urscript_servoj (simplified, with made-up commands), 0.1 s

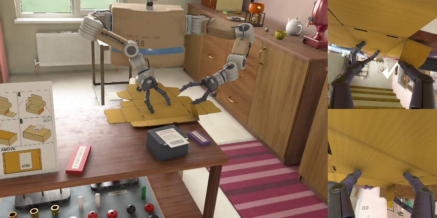R joints 102 9 -115 99 -37 -25 44, 485 12 817, 50 42 -76, -65 76 0, 101, tips 0 -59 146, 0 58 147. L joints 100 45 -125 87 3 33 1, 507 137 878, 21 -88 -44, 93 31 -18, 91, tips 0 50 147, 0 -58 147. Torso joints 391. Base. Camera 1860 -244 1497, -88 18 -44, 16 98 6
right: servoj([1.7827, 0.1625, -2.0013, 1.7351, -0.6502, -0.4430, 0.7620])
right: rq_move(52)
right: set_thumb([0.000, -0.059, 0.146])
right: set_index([0.000, 0.058, 0.147])
left: servoj([1.7394, 0.7828, -2.1858, 1.5208, 0.0583, 0.5788, 0.0217])
left: rq_move(70)
left: set_thumb([0.000, 0.050, 0.147])
left: set_index([0.000, -0.058, 0.147])
set_torso([0.391])
set_base([0.000, 0.000, 0.0000])

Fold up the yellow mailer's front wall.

right: servoj([1.7774, 0.1502, -2.0209, 1.7206, -0.6382, -0.4311, 0.7536])
right: rq_move(57)
right: set_thumb([0.000, -0.056, 0.147])
right: set_index([0.000, 0.059, 0.147])
left: servoj([1.7506, 0.8265, -2.1968, 1.6187, 0.0284, 0.5219, -0.2031])
left: rq_move(63)
left: set_thumb([0.000, 0.054, 0.146])
set_torso([0.390])
set_base([0.000, 0.000, 0.0002])
